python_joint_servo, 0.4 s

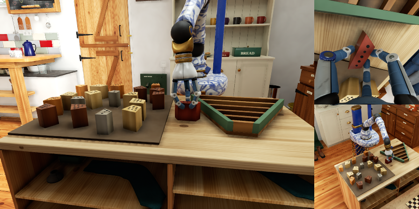R joints -6 42 -16 85 23 49 -17, 625 -23 63, 14 10 -98, 99 -7 14, 34, tips 0 -40 147, 15 9 146, -15 9 146. Torso joints 480. Base. Camera 1318 -7 285, -94 -17 -30, -17 99 -2
arm.servo_j([-0.097, 0.729, -0.283, 1.487, 0.410, 0.850, -0.301])
arm.gripper.move(0.034)
arm.move_thumb(0.000, -0.040, 0.147)
arm.move_index(0.015, 0.009, 0.146)
arm.move_middle(-0.015, 0.009, 0.146)
torso.move(0.480)
base.move(0.000, 0.000, 0.000)

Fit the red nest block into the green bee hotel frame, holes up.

arm.gripper.move(0.016)
arm.move_thumb(0.000, -0.023, 0.146)
arm.move_index(0.015, 0.008, 0.147)
